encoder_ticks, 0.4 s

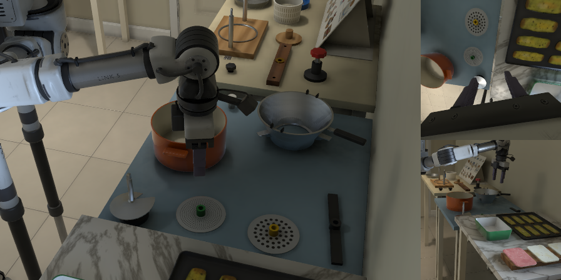R joints 98 107 -79 90 112 -101 -3, 575 -389 292, 0 8 -100, -2 -100 -8, 59. Torso joints 628. Base. Camera 529 -1112 905, 7 78 -62, 100 -9 0
3163,3260,1151,3073,3318,898,2018,59,628,0,0,2048

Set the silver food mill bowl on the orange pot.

3046,3229,1126,3068,3352,940,2140,36,627,0,0,2048
